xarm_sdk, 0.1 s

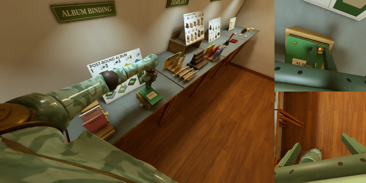R 304 -433 421, 43 -10 -90, -20 -98 1, 110. L 594 168 89, -1 -1 -100, 91 -40 0, 19. Base. Head 26 49. Camera 111 33 590, 60 28 -75, 43 -90 0
right.set_servo_cartesian([303.8, -433.2, 420.9, 179.5, -25.8, -11.6])
right.set_gripper_position(850)
left.set_servo_cartesian([594.1, 167.9, 88.6, -179.9, 0.9, 66.1])
left.set_gripper_position(145)
base.move(0.0, 0.0, 0.0)
head.move(25.5, 48.7)

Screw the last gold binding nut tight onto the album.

right.set_servo_cartesian([304.9, -432.7, 421.0, 179.5, -25.8, -11.6])
left.set_servo_cartesian([595.7, 169.5, 88.2, -180.1, 0.4, 40.1])
left.set_gripper_position(0)
base.move(0.1, 0.0, 0.0)
